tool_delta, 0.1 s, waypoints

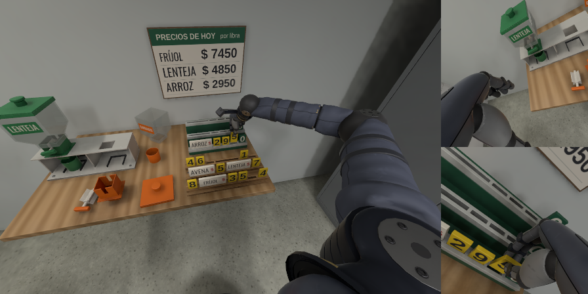R 65 450 623, 0 100 3, -20 -3 98, 3, tips 15 37 124, 24 55 126, 7 55 126, -10 42 56, -22 42 51. L -533 200 119, 0 100 0, 51 0 -86, 96, tips 15 12 123, 21 -106 124, 4 -106 125, -13 -107 122, -28 -104 102. Base. Head -31 41. Camera 1346, 0 65 76, 100 0 0

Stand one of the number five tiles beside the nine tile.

R500499509500500500497t502516494i498492497m499492496r500499501l501500500 L500500500 B500500500 E503500
